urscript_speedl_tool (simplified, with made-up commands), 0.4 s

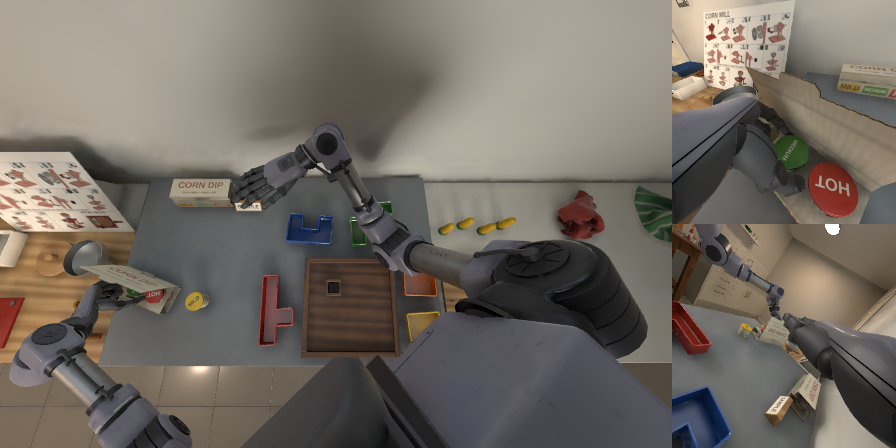R -169 577 265, -39 90 -21, -79 -44 -43, 30, tips 55 104 74, 30 143 97, 5 154 102, -20 145 97, -44 122 86. L -604 694 26, 37 86 34, 68 0 -73, 43, tips 15 -5 124, 24 -83 126, 5 -43 73, -11 -41 65, -27 -37 59. Base. Camera 1585, 0 95 31, 100 0 0

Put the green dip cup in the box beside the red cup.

right: speedl(in_tool([0.000, 0.000, 0.000, 0.00, 0.00, 0.00]), a=5)
right: rq_move(175)
right: set_thumb([0.000, 0.000, 0.000])
right: set_index([0.000, 0.000, 0.000])
right: set_middle([0.000, 0.000, 0.000])
right: set_ring([0.000, 0.000, 0.000])
right: set_little([0.000, 0.000, 0.000])
left: speedl(in_tool([0.008, 0.008, -0.041, 0.00, 0.00, 0.00]), a=5)
left: rq_move(126)
left: set_thumb([-0.001, 0.007, 0.000])
left: set_index([-0.001, -0.011, 0.000])
left: set_middle([0.000, 0.000, 0.000])
left: set_ring([0.000, 0.000, 0.000])
left: set_little([0.000, 0.000, 0.003])
set_base([0.000, 0.000, 0.000])
